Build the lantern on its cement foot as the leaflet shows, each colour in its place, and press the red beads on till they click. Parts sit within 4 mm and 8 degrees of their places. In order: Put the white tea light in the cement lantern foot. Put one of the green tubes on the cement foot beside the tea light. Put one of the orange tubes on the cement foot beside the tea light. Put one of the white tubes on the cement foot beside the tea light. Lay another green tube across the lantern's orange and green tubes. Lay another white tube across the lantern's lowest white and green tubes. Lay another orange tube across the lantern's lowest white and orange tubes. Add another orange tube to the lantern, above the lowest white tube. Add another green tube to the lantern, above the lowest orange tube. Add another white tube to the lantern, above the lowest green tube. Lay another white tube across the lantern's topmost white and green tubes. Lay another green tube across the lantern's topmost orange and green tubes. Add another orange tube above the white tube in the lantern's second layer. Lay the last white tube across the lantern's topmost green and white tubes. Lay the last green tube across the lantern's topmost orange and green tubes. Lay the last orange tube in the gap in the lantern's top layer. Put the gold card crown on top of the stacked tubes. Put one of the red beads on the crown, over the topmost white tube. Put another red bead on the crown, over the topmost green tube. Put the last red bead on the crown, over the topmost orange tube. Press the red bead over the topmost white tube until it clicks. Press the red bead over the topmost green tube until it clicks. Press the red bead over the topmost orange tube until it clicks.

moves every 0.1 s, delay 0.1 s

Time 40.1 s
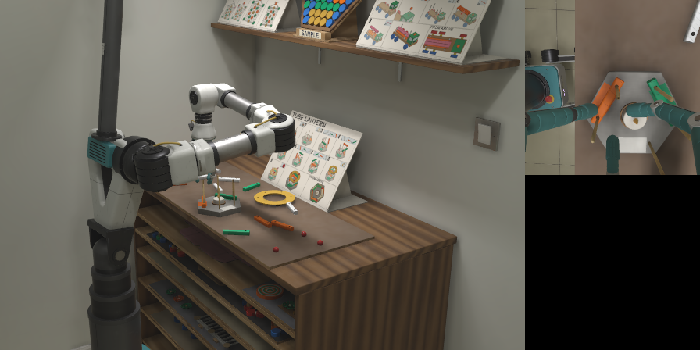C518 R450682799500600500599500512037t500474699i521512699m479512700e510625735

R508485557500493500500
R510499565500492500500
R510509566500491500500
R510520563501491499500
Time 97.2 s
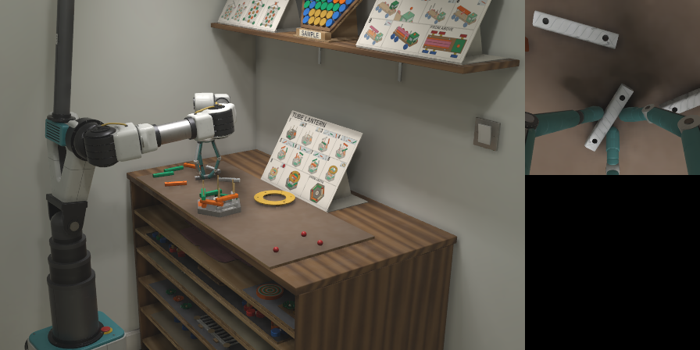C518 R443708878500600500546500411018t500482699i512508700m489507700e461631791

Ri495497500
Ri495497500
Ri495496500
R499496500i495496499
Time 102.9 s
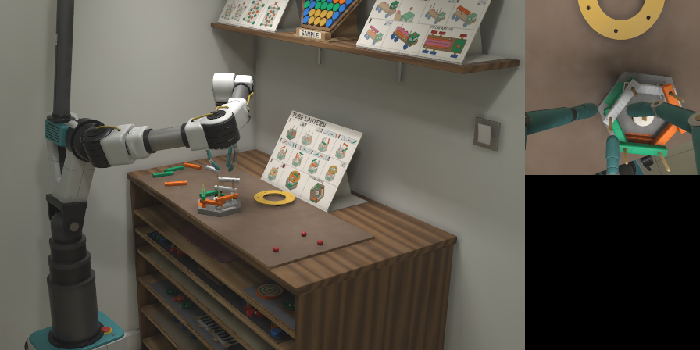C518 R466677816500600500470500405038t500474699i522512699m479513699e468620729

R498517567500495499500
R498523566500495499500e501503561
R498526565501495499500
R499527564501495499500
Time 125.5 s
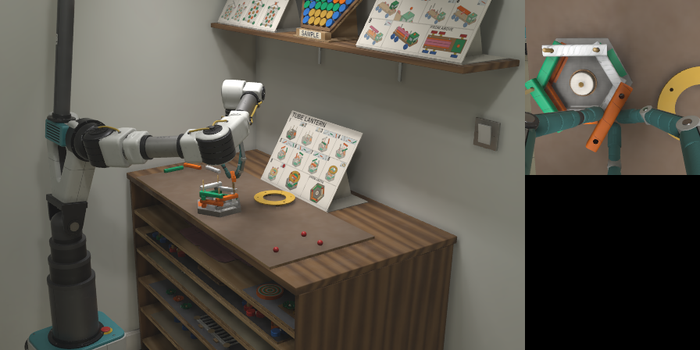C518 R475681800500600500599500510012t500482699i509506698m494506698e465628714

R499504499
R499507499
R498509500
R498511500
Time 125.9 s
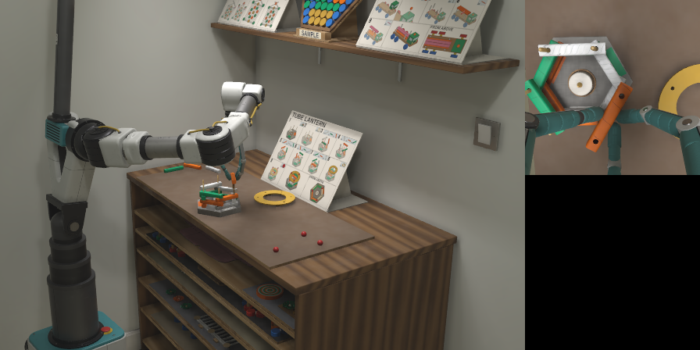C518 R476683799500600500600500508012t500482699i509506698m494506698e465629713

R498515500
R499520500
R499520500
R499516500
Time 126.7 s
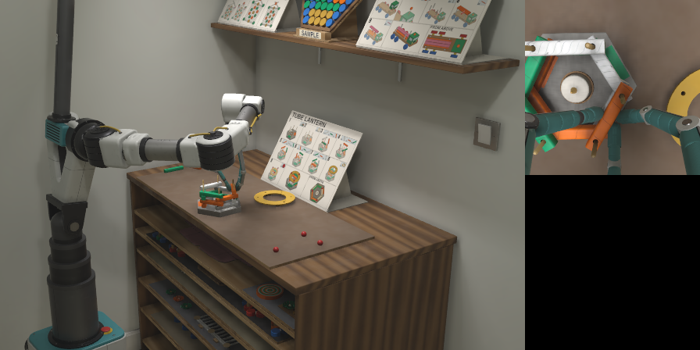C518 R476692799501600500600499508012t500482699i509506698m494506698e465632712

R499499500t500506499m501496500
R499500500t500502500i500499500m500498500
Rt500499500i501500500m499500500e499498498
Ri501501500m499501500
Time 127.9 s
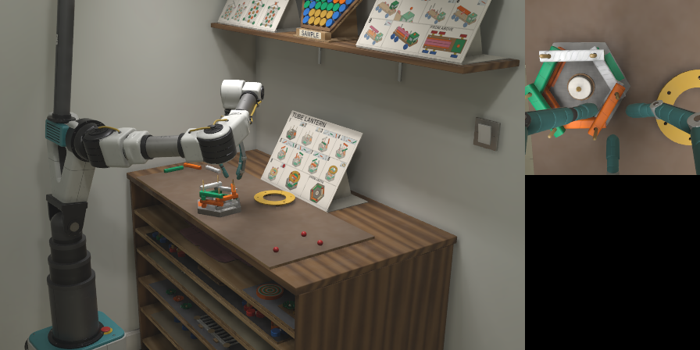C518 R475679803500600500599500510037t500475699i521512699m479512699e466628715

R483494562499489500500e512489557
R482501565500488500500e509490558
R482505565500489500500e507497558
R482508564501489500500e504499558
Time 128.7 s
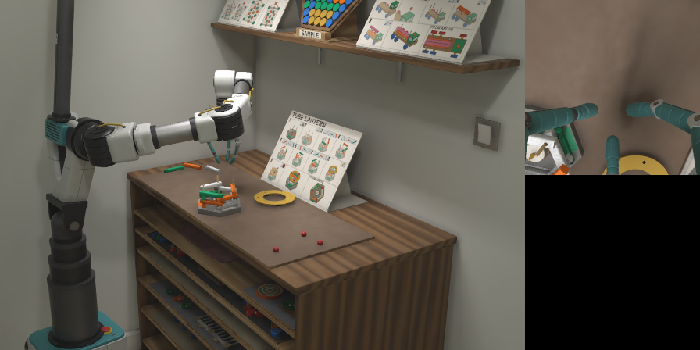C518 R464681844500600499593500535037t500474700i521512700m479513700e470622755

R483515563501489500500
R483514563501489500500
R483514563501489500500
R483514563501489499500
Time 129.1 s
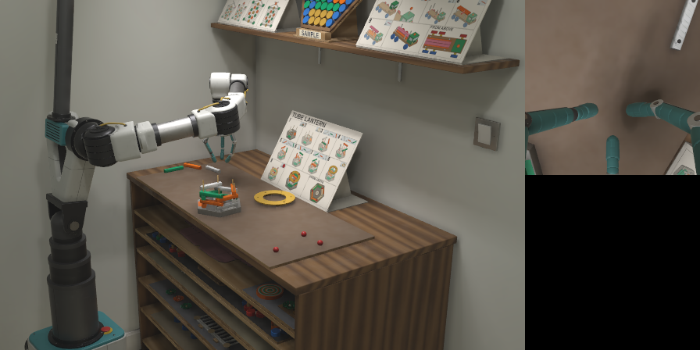C518 R459686866499600499588501548037t500474700i521512700m479513700e466624776

R483514564501489499500
R482515563501489499500
R483516563501488499500
R483517560501489499500
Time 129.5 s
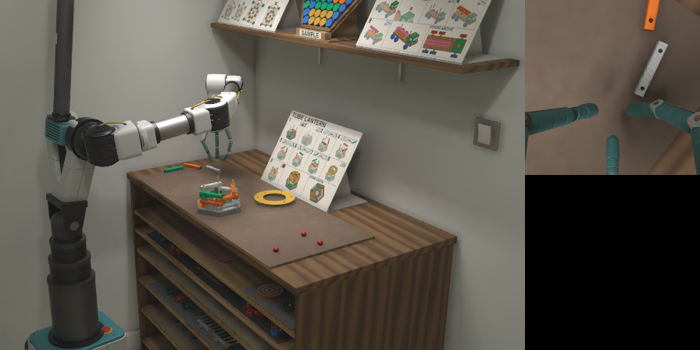C518 R453691888500600499581501559037t500474700i521512700m479513700e457627797

R486522548501491499500
R490526534501494499500
R495520518
hold
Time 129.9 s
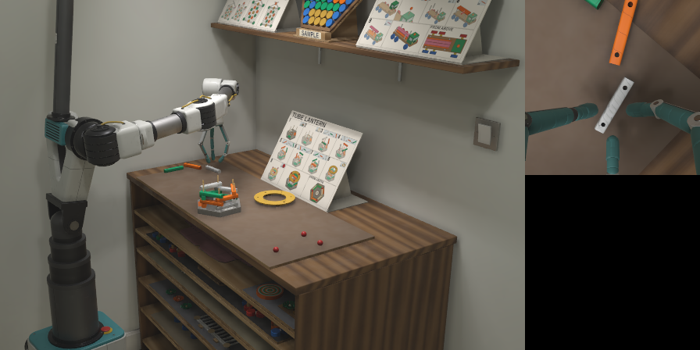C518 R449699903500600499575501567037t500474700i522512700m479513700e445631814

hold
hold
R498506499t500503500i497499500m502498500
R498513499t500506500i495498500m504497500
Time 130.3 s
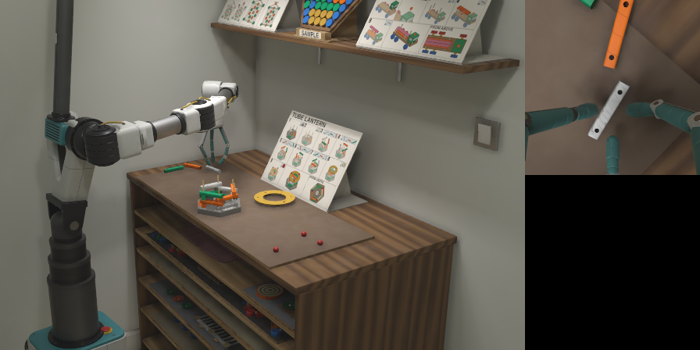C518 R449701904500600500574500567037t500474700i521512700m479513700e444632815

R499517499t500506500i495497500m504497500
R499515499t500506500i496497500m505498500
R498511499t500506500i496497500m505498500
R498507499t500506500i495497500m504498500
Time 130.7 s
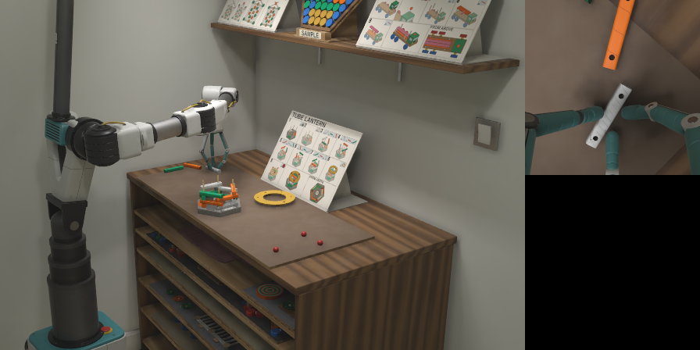C518 R449706904500600500574500567023t500483700i515509700m484509700e445635815

Rt500501500i500499500m504497500
Rm504496500
R499501500t500500499m505496499
Rm505496499
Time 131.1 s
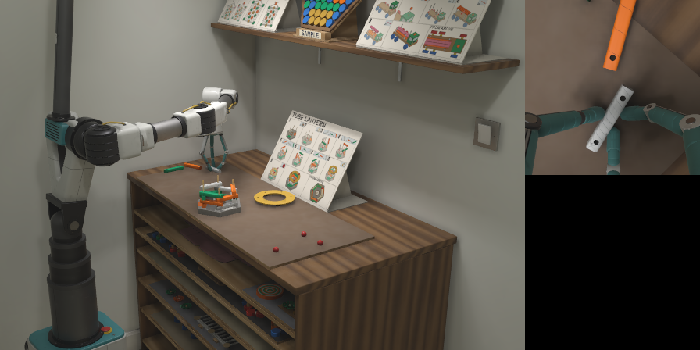C518 R449708904500600500574500567019t500483700i514509700m488508700e445636814

Rm505496500
R498497500
R498484499t500501500m505495500
R498471495m506494499
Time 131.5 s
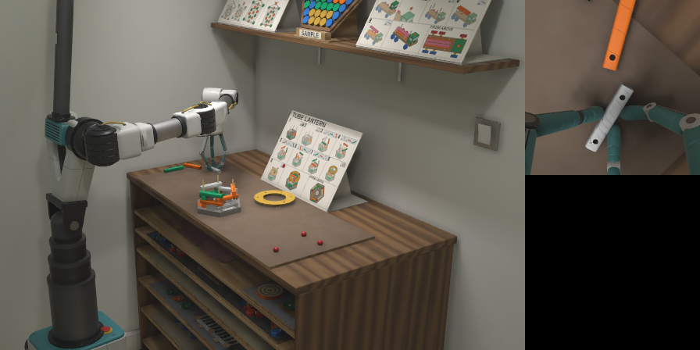C518 R449708904500600500574500567018t500482700i515508700m491507701e445636814

R499463478500503500500t500503499i497499499m504496498
R499465459500507500500t500507498i493496498m507494496
R499471443500510500500
R499477435500511501500i496498499m504494497
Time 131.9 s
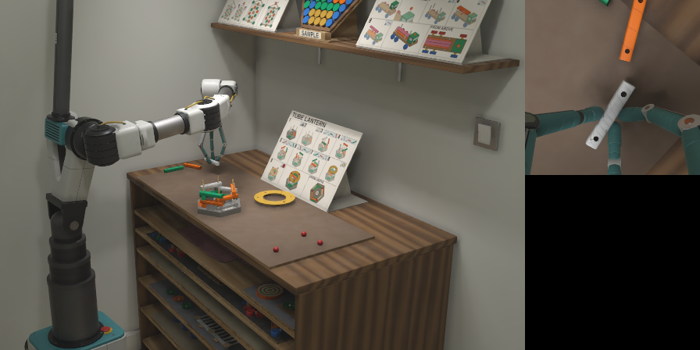C518 R449697896501600500577499564013t500482700i511506699m496506700e450630809

R498479433499511501500i499499499m502493498
R498480433499512501500e529490440
R498480433499512501500e524489441
R498481433499512501500
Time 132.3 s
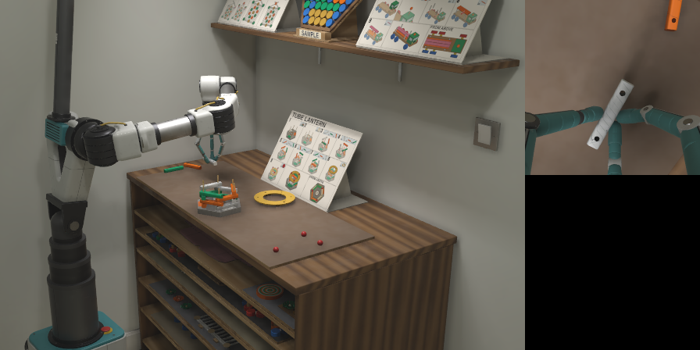C518 R449690874501600501585499553012t500482700i510506698m496506699e462626788

R498480433499511501500i501498500m501492498
R498480433499511500500
R498481433499511500500
R498481433498512500500
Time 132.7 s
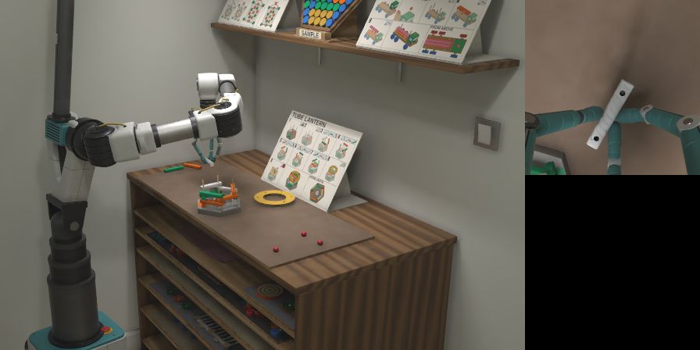C518 R450684851501600501591499541012t500482700i510506698m496505699e469623767

R498482433498512501500
R498483433499512501500
R498487432499511501500
R499490431499511500500e493503432
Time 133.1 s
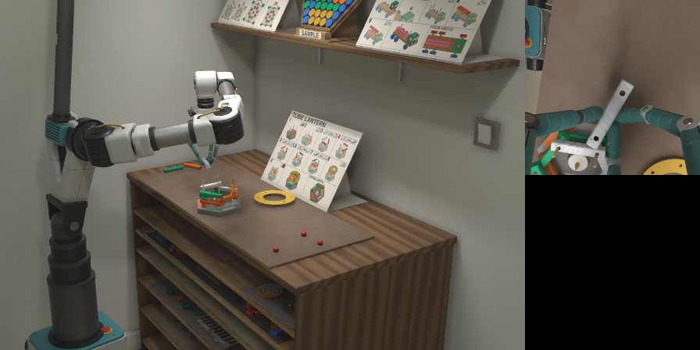C518 R449678828500600501596499528012t500482700i510506698m496505699e470622746

R499494431499511500500e489506431
R498498434499511500500e485508431
R498507445499509501500
R498514460499507501500
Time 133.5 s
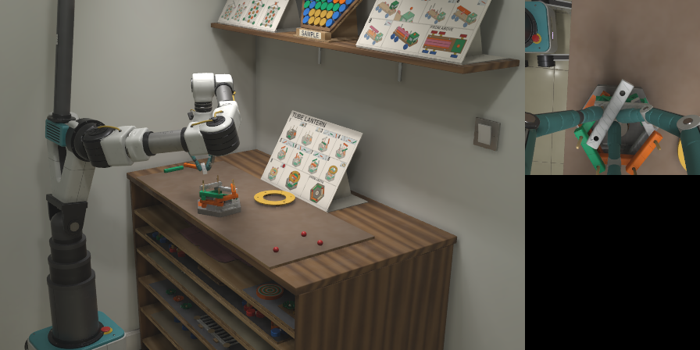C518 R450676805501600501599499515012t500482700i510506698m496505699e467624723

R498515478
R499508491t500507498i502498501m502494499
hold
R498499500
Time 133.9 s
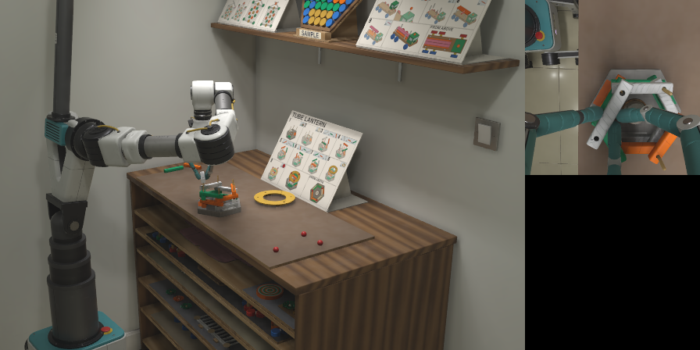C518 R450681797500600500599500511012t500482700i511506699m496505699e464627712

Ri500498499
hold
R499499499500501500500
R500500497500504500500
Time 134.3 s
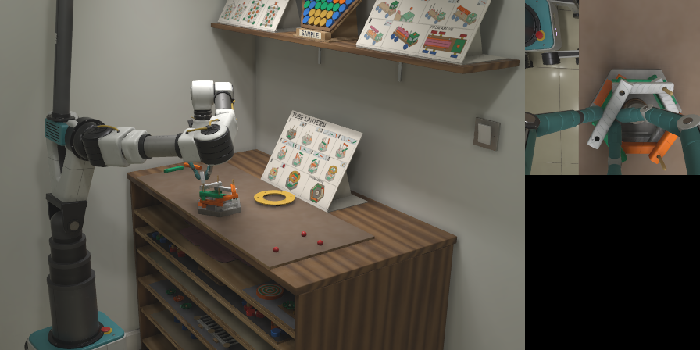C518 R450681797500600500599500511012t500482700i511506698m496506699e464627712

R500500496500505500500
R499501497
R499503499
R498506500
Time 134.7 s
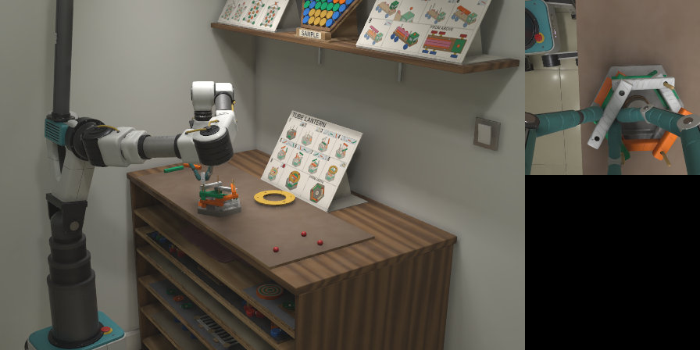C518 R450681795500600500600500506012t500482700i511506698m496506699e464628711

R499509500
R498511500
R499513500
R499514500
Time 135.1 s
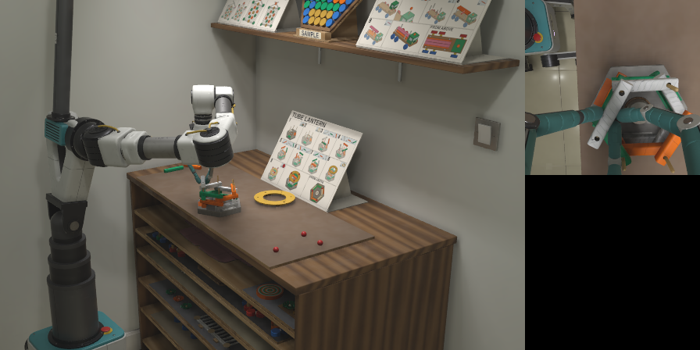C518 R450685795500600500600500506012t500482700i511506698m496506699e464629710

R499511500
R498506501
hold
hold
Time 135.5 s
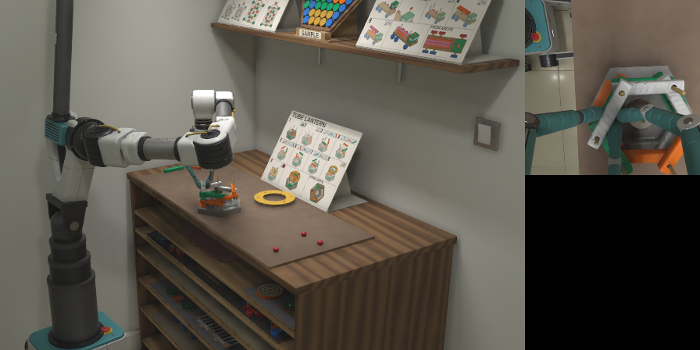C518 R450688796500600500600500506012t500482700i511506698m496506699e464630710

hold
R498500500t500505498m501495499
Rt500502500i500499500m500498500
R499500500t500499500i501500500m499500500
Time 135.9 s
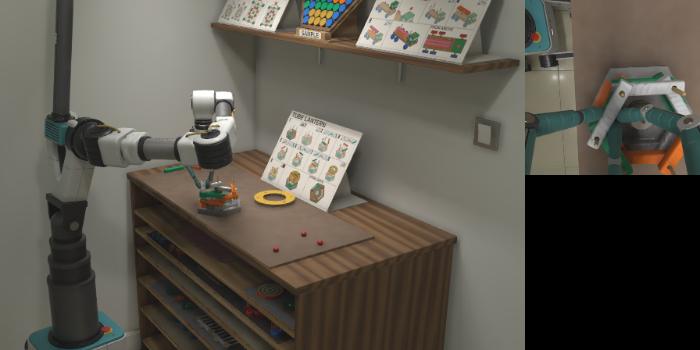C518 R450689796500600500600500506012t500482700i511506698m496506700e464631710

Rt500499500i502501500m499500500
Rt500498500m498501500
R498497500t500498500i503501500m497501500
R498485500t500495500i505503501m493503500
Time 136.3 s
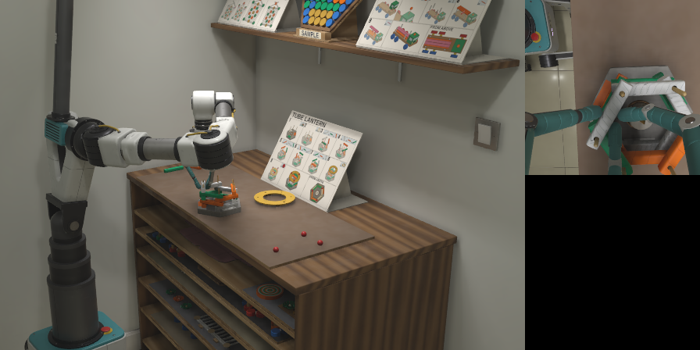C518 R450689796500600500600500506017t500479700i512507698m494507700e464631710

R497471503t500493500i509505501m485506500
R493463516500504499500t500496500
R487465531500508499500t500500499e510479534
R480477548500512500500i501501500e514480552
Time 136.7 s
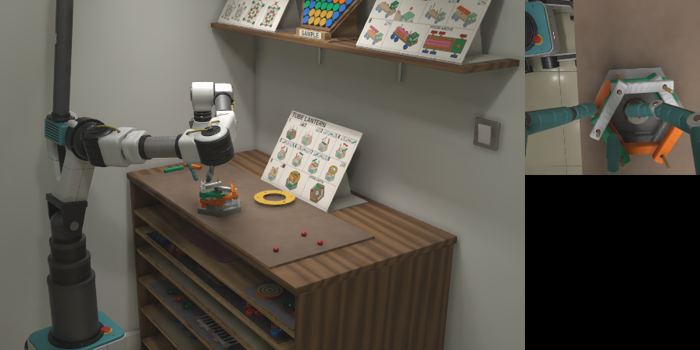C518 R449680798500600500600500504037t500473700i521512699m480513700e464628712

R477489557499515500500t500501500e513480561
R474499562500516500500
R474504564500517500500
R473509563501517500500
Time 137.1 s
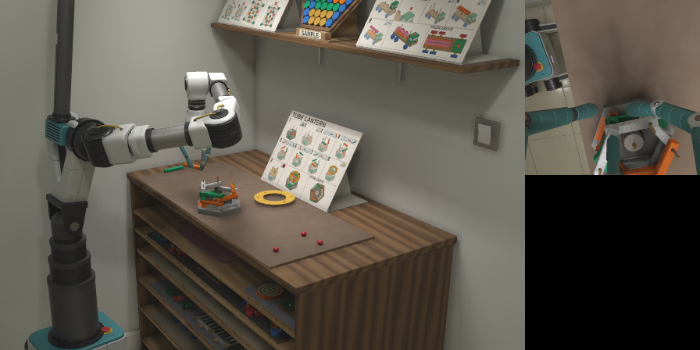C518 R442677817500600499599500487037t500474700i521512699m479513700e469621732

R475512563501517500500
R475513563501517499500e497497562
R474513562501517499500e493496561
R474513562501517499500e489497562
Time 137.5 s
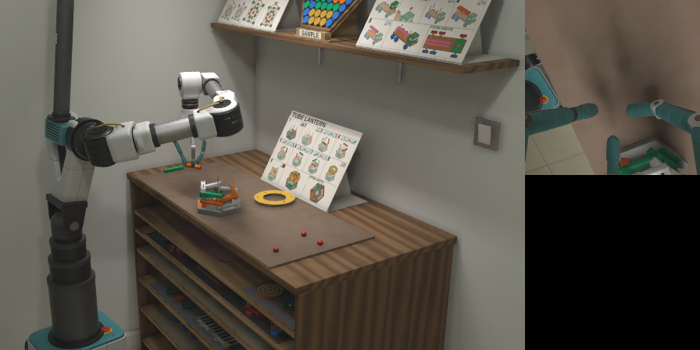C518 R434681838500600499595500467037t500474700i521512699m479513700e469619756

R475513563501516500500e486499560
R475513562501516500500
R475513563501516500500
R474514562501517499500
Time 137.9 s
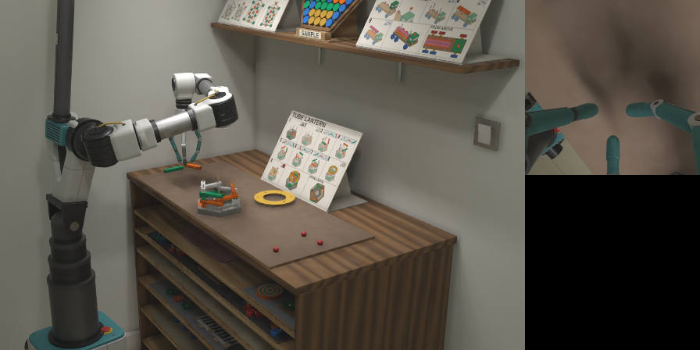C518 R425686860500600499587499450037t500474700i521512699m479513700e464618778

R474514563501517499500
R474514562501517499500
R475513562502517500500
R475514562502516500500
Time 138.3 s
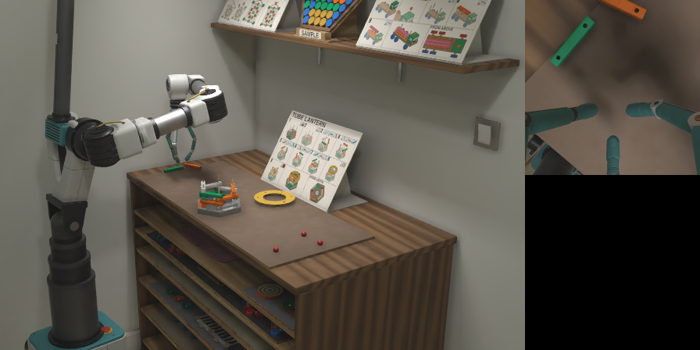C518 R417691881500600499575499434037t500474700i521512699m479513700e455619799

R476516560501516500500
R480521548501513499500
R485525534501509499500
R492520518
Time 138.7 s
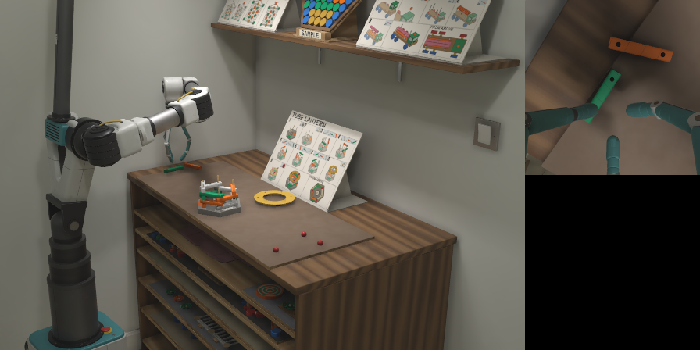C518 R410697900500600499562499422037t500474700i521512699m479513700e442623816

R497511507
hold
hold
hold
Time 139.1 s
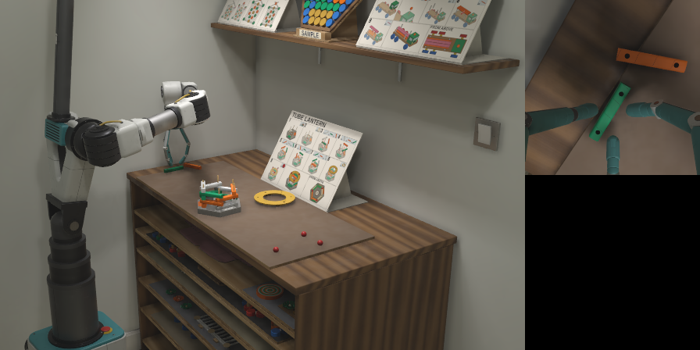C518 R409701903500600499560499420037t500474700i521512699m479513700e439626819

R498506500t500503500i498499501m503498500
R498512499t500506500i496498501m505496500
R498516499t500506500i496498500
R499515499t500506500i494497500m505497500
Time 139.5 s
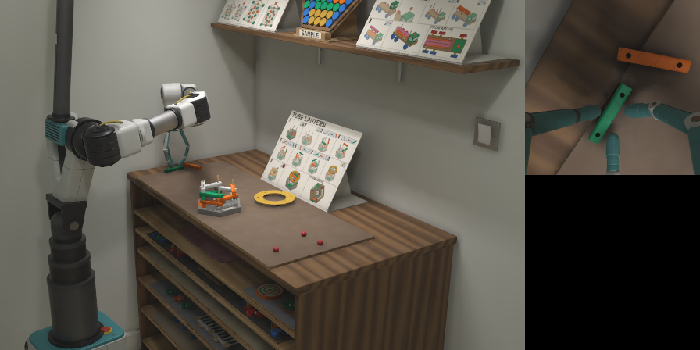C518 R408704903500600500560500420029t500479700i519511700m482510700e439627819

R499511499t500506500i495497500m505497500
R498507499t500506500i495497500m505497500
R498504499t500501500i495496500m501499500
Rt500500499i494496499
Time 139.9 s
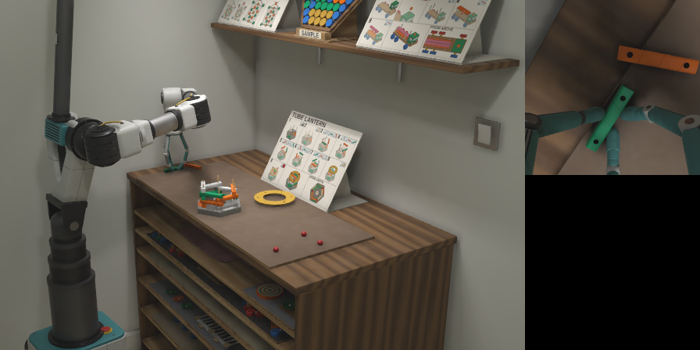C518 R408707903500600500560500420019t500484700i513509700m487508700e440630819

Ri494496499
Ri494495499
hold
R499497500i495495499
R499485499i498497498m502499499
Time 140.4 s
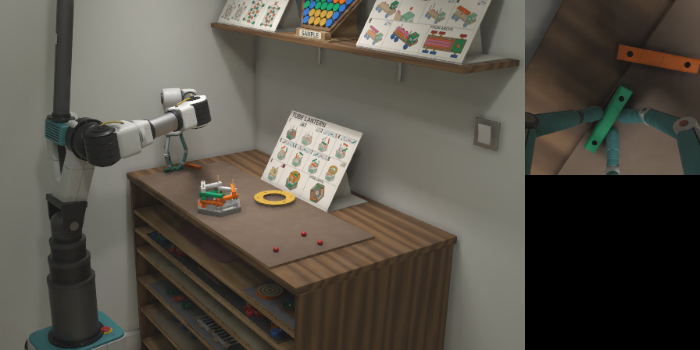C518 R408708902500600500560500420017t500482700i509507700m487508700e440630819

R501471496t500506498i493494496m507496497
R508464481t500507498i494495497
R517466464i496495498m504497499e527478467
R526473449500501500500i496495498m502497499
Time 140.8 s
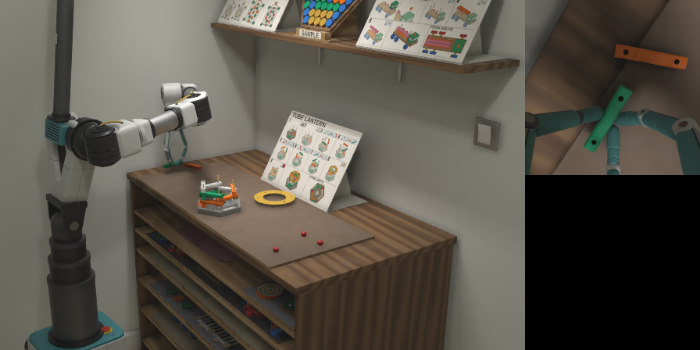C518 R409701901500600500560500420011t500482700i505506699m492506698e441626817

R529478442
R530481440
R530482440
R530482440i498494499
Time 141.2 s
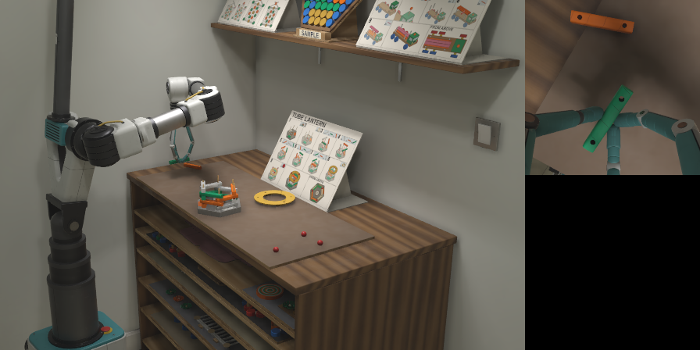C518 R419693883500600501560500420010t500482700i504506698m492506698e454620800

R529482441
R529482441
R529482441
R529482440e516496436
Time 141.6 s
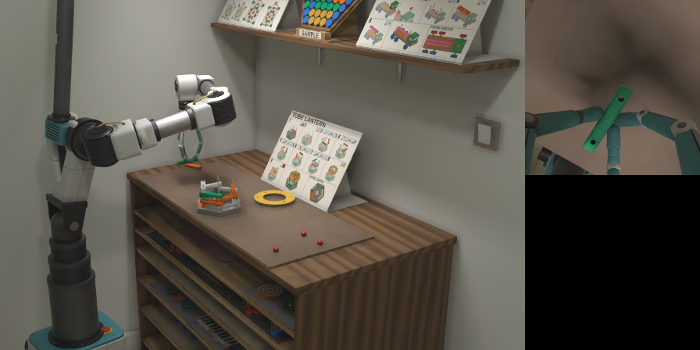C518 R430687863500600501560501420010t500482700i504506699m492506698e464618780

R529482440e512496436
R529482441
R529483441
R530484441499501500500
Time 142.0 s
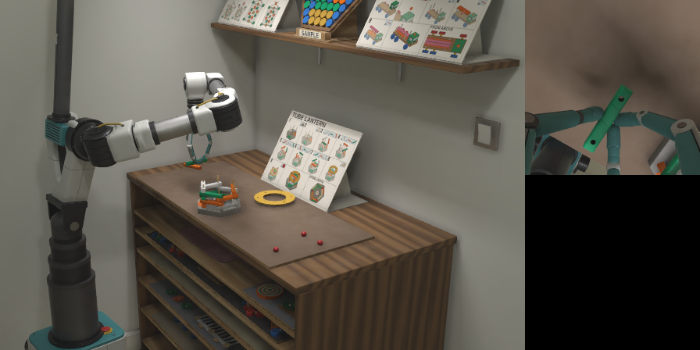C518 R440681842500600501560500420010t500482700i504506699m492506698e469617758

R530486440
R530490439
R530493439i498493498m501497500e492509435
R530496439
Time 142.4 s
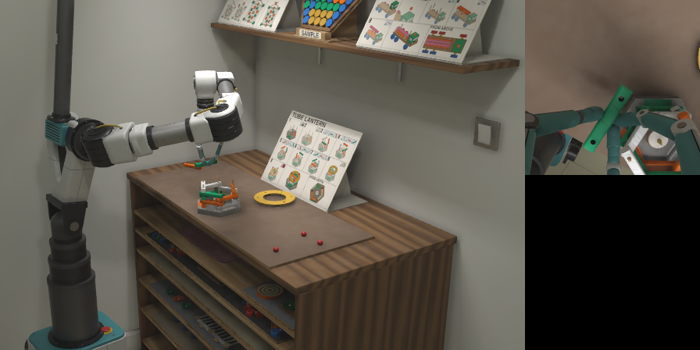C518 R451677822500600501559500419010t500482700i504506699m492506698e469619736

R530497439
R530499439
R529500441
R524508451
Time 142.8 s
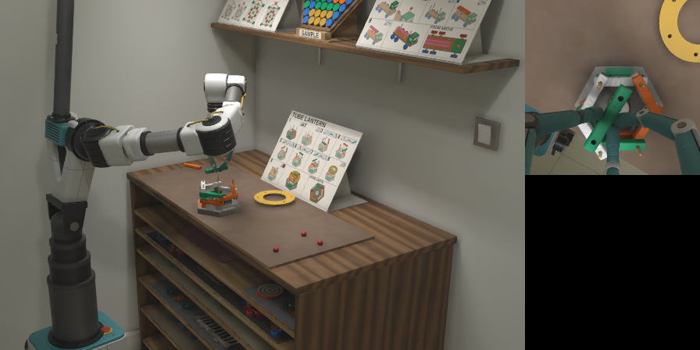C518 R462676801500600501559501419010t500482700i504505699m492505698e465623714

R517515464
R509514480
hold
hold
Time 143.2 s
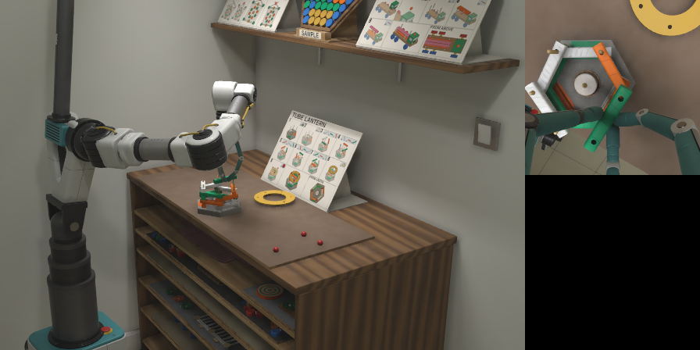C518 R469680787500600500559500419010t500482700i504505699m492505698e459629701

hold
R499500500
R500502500
R500506500
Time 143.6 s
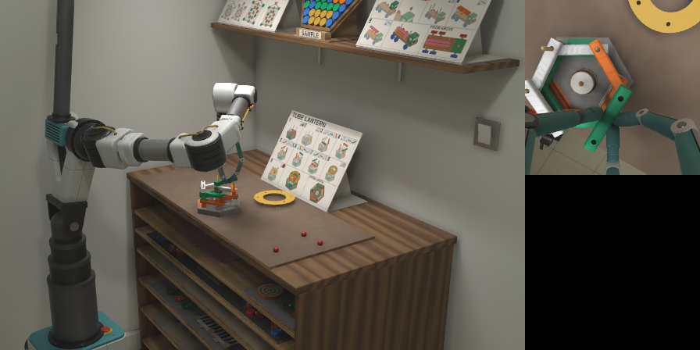C518 R470681786500600500559500419010t500482700i504505699m492505698e459629701

R500508501
R499511501
R499512500
R499513500
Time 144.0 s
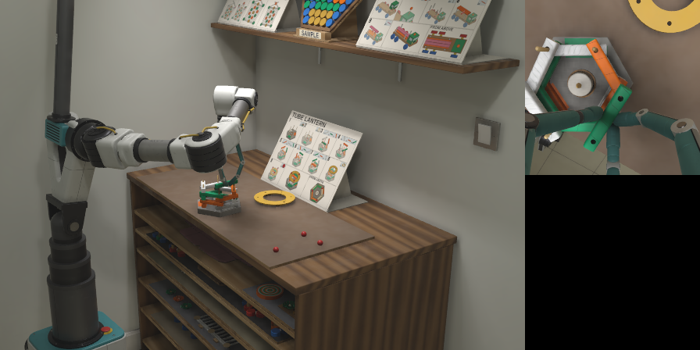C518 R470684786500600500559500419010t500482700i504505699m493505698e459630701

R498513500
R498509500
hold
hold
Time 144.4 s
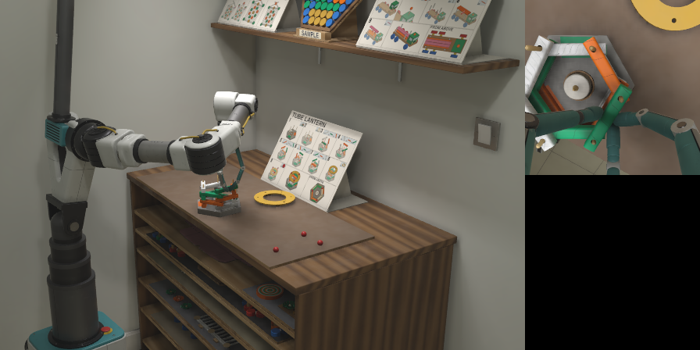C518 R470688786500600500559500419010t500482700i504505699m493506698e459631700

hold
R499500501t500505499i499495499m500498499
Rt500502500i500498500m500499500
Rt500499500i501500500m499500500
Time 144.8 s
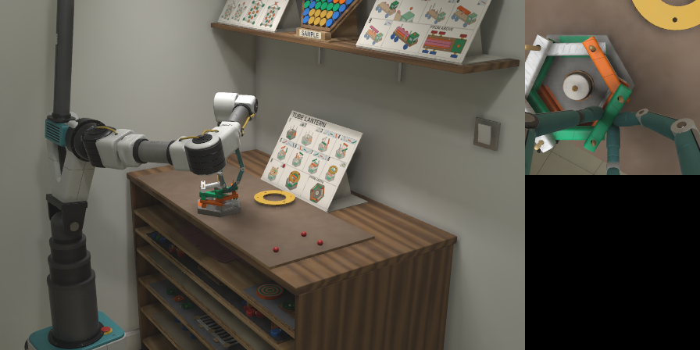C518 R470689786500600500559500419011t500481700i504505699m492506698e459631700

Rt500499500i501501500m499501500
Rt500498500i502501500m498501500
R498497500t500498500i503501500m497501500
R498484500t500495499i507503500m493503500e499493499
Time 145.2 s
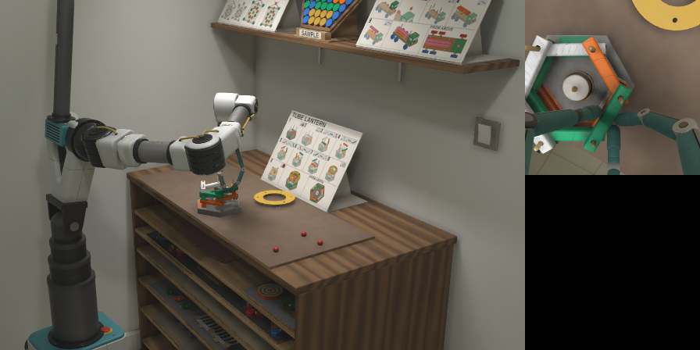C518 R470689786500600500559500419015t500479700i506507699m491507698e459631700

R497469503500501500500t500492499i514506500m489506500
R492462518500505500500t500495500i513505501m490505501
R486466535500509500500t500500501
R481479553500514500500t500503500i503501500
